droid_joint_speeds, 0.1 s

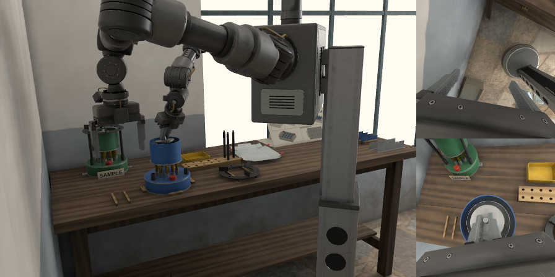R joints 104 -2 -128 99 -71 -18 40, 575 -119 220, 47 -26 -84, -48 -88 0, 12. L joints 124 58 -124 121 -77 12 112, 430 402 321, 0 0 -100, -61 -79 0, 110. Torso joints 855. Base. Camera -123 1188 582, 35 -90 -25, -94 -35 -3

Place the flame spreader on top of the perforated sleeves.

[-0.07, -0.20, -0.09, 0.02, -0.17, -0.19, 0.31, 1.00, 0.00, 0.02, -0.01, -0.01, 0.00, 0.00, -0.02, 0.00, 0.000, 0.000, 0.000, 0.00]
